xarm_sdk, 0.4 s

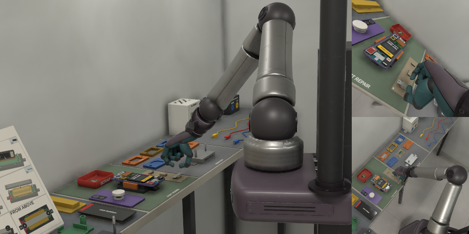R 372 -392 36, 3 -1 -100, 96 -28 3, 7, tips 18 31 106, 18 63 107, 6 44 74, -10 40 66, -21 39 60. Camera 44 1336 638, 18 -95 -24, -98 -17 -4
arm.set_servo_cartesian([371.8, -391.7, 35.6, 178.3, -0.1, 73.9])
arm.set_gripper_position(62)
arm.move_thumb(17.6, 31.3, 106.3)
arm.move_index(18.1, 62.9, 107.4)
arm.move_middle(6.5, 43.8, 73.8)
arm.move_ring(-9.5, 40.0, 66.1)
arm.move_little(-21.3, 39.3, 59.7)

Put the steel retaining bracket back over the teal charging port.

arm.set_servo_cartesian([370.8, -392.1, 20.3, 178.2, 0.0, 73.1])
arm.set_gripper_position(64)
arm.move_thumb(17.7, 31.4, 106.2)
arm.move_middle(6.6, 43.9, 73.2)
arm.move_ring(-9.6, 40.0, 66.1)
arm.move_little(-21.2, 39.2, 59.4)
